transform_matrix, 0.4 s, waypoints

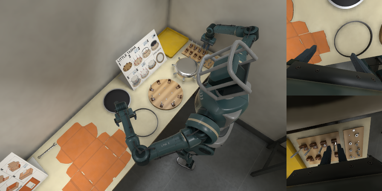R 306 -607 82, 0 0 -100, -99 11 0, 20. L 481 308 165, -1 1 -100, -58 -82 0, 110. Base. Camera 68 611 1381, 30 -38 -88, -84 -53 -6
right matrix: -0.115 -0.993 0.001 0.306 -0.993 0.115 0.002 -0.607 -0.002 -0.001 -1.000 0.082; gripper: 0.020
left matrix: 0.816 -0.578 -0.008 0.481 -0.578 -0.816 0.008 0.308 -0.011 -0.001 -1.000 0.165; gripper: 0.110
base: 0.000 0.000 0.000

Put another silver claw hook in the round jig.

right matrix: -0.121 -0.993 0.000 0.306 -0.993 0.121 -0.008 -0.607 0.008 -0.001 -1.000 0.079; gripper: 0.000
